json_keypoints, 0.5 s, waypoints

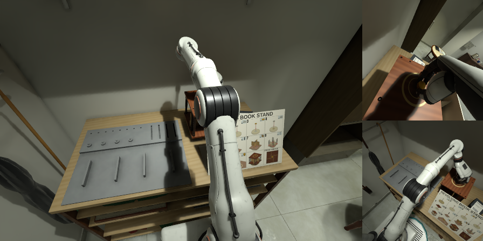R 726 -160 1082, 1 -1 -100, -22 -98 0, 21, tips 21 45 176, 34 87 178, 8 88 178, -14 60 80, -31 60 72. Base. Camera 25 140 1568, 72 -14 -68, -19 -98 0
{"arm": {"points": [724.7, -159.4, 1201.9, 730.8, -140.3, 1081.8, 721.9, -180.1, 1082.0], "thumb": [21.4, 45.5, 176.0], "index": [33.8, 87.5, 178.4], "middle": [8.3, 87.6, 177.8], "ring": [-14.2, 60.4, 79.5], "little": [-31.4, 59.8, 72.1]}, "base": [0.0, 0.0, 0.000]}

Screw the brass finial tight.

{"arm": {"points": [726.5, -158.8, 1202.5, 736.3, -138.7, 1082.3, 717.3, -180.9, 1082.7], "thumb": [20.9, 42.7, 176.1], "index": [33.7, 90.7, 178.4], "middle": [8.3, 91.1, 178.2], "ring": [-14.5, 59.9, 79.7], "little": [-30.9, 59.8, 72.0]}}
